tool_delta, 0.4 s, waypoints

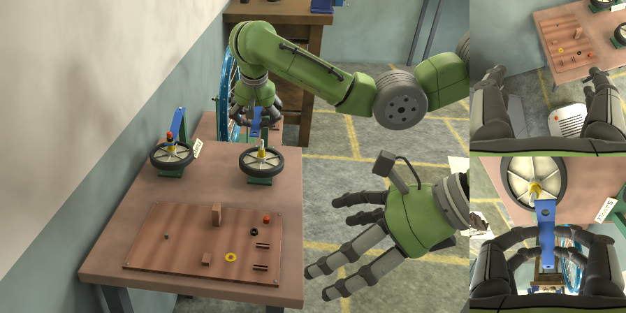R 50 433 799, 6 91 41, -99 0 15, 18, tips 18 -18 131, 18 16 131, -18 16 131, -18 -18 131. L 137 376 339, -65 70 28, 44 5 90, 126, tips 18 74 147, 18 -74 147, -18 -74 147, -18 74 147. Base. Camera 1333, -1 56 83, 100 1 0

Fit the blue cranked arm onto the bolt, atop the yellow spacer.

R502500508500499500486t500509495i500485491m500483490r500518490 L500500500500500500500 B500500500
